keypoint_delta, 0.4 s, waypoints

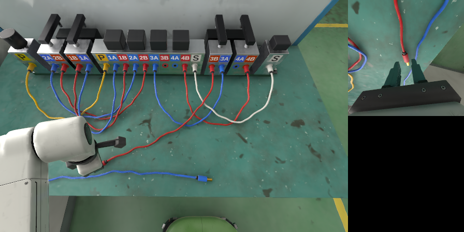R -251 490 43, -21 97 -12, 50 0 -87, 30. Base. Head 0 67. Camera 543, 0 92 39, 100 0 0

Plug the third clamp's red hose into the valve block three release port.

R500535501500501497505501500 B500500500
